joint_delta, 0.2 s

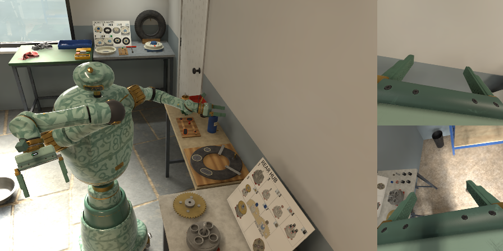R joints 128 -23 66 136 47 118 -125, 307 -458 444, 63 -26 -73, -48 -87 -11, 110. L joints -41 56 42 118 -8 -36 -79, 427 614 262, 89 45 -4, 45 -87 17, 110. Torso joints 370. Base. Camera 1014 -801 1131, -42 72 -54, 85 53 5

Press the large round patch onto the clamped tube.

R498500501501502500500500 L443504537504516436513500 T501 B500500500
